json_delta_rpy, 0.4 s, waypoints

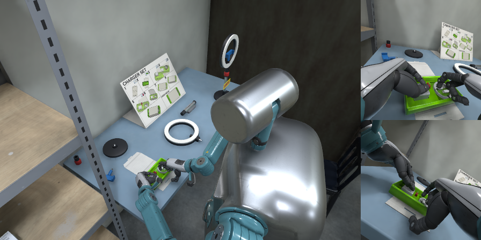R 393 -174 23, 43 10 -89, 88 -24 40, 41, tips 16 8 117, 15 85 118, 6 43 74. L 448 -141 37, -17 -80 -57, -98 22 -2, 0, tips 20 -38 123, 17 -53 122, 6 -44 73. Base. Camera 71 495 1037, 26 -70 -67, -94 -33 -1

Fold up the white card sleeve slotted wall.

{"right": {"position": {"x": 6.9, "y": -2.8, "z": -3.6}, "rotation": {"roll": -0.1, "pitch": 0.1, "yaw": -0.1}, "thumb": {"thumb_x": -0.5, "thumb_y": -0.3, "thumb_z": -0.2}, "middle": {"middle_x": 0.0, "middle_y": 0.0, "middle_z": 0.1}}, "left": {"position": {"x": -3.5, "y": 2.0, "z": -15.3}, "rotation": {"roll": 1.1, "pitch": 1.0, "yaw": -0.5}, "grip": 0.02, "thumb": {"thumb_x": -4.0, "thumb_y": 3.2, "thumb_z": 1.0}, "index": {"index_x": -1.9, "index_y": -6.9, "index_z": 2.3}, "middle": {"middle_x": 0.0, "middle_y": 0.0, "middle_z": -0.6}}, "base": {"forward": -0.1, "left": 0.5, "turn_left": 0.0}}
